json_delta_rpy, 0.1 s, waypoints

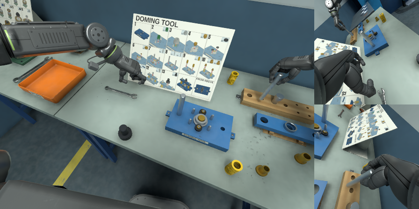R 593 -358 155, 0 0 -100, 62 79 0, 7, tips 12 29 104, 21 50 106, 5 47 105, -9 34 48, -18 35 43. L 512 169 133, 0 0 -100, -7 100 0, 26, tips 13 -12 90, 13 -66 91, 5 -37 62, -8 -33 55, -18 -33 50. Base. Head 9 53. Camera 128 11 546, 59 10 -80, 16 -99 0

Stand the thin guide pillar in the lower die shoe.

{"right": {"position": {"x": -83.8, "y": 77.3, "z": 0.0}, "rotation": {"roll": 0.0, "pitch": 0.3, "yaw": 15.7}, "grip": 0.00, "thumb": {"thumb_x": 2.3, "thumb_y": 15.1, "thumb_z": -5.1}, "index": {"index_x": -2.4, "index_y": -9.6, "index_z": -3.5}, "middle": {"middle_x": 0.0, "middle_y": -5.1, "middle_z": -2.5}, "ring": {"ring_x": -0.3, "ring_y": 0.3, "ring_z": 0.1}, "little": {"little_x": 0.3, "little_y": -0.1, "little_z": -0.1}}, "left": {"position": {"x": 0.2, "y": 0.9, "z": -0.9}, "rotation": {"roll": 0.3, "pitch": -0.9, "yaw": -0.1}, "thumb": {"thumb_x": 0.0, "thumb_y": -0.1, "thumb_z": -0.1}, "index": {"index_x": 0.2, "index_y": -0.5, "index_z": 0.1}, "middle": {"middle_x": 0.0, "middle_y": 0.0, "middle_z": 0.1}, "ring": {"ring_x": -0.1, "ring_y": 0.0, "ring_z": 0.0}, "little": {"little_x": 0.2, "little_y": 0.1, "little_z": -0.1}}, "base": {"forward": -0.4, "left": 0.5, "turn_left": 0.1}, "head": {"pan": -0.2, "tilt": 0.0}}
